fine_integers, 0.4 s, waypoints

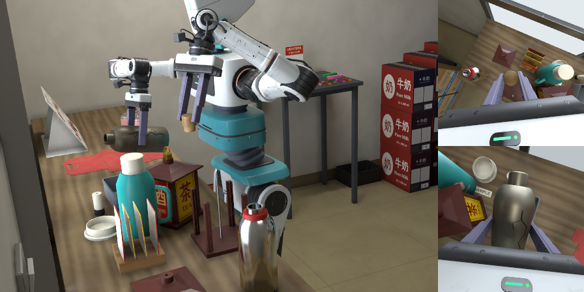R 397 -47 219, 22 12 -97, 9 -99 -10, 94. L 399 463 409, 37 18 -91, 46 -89 1, 37. Base. Camera 946 1778 783, -41 -86 -31, -89 45 -7
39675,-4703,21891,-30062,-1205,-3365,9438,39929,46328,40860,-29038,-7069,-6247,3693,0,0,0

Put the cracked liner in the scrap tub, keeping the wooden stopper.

37424,-5161,13669,-31445,718,-46,8445,36973,60561,36236,-27137,-11111,-5808,0,-14,0,1
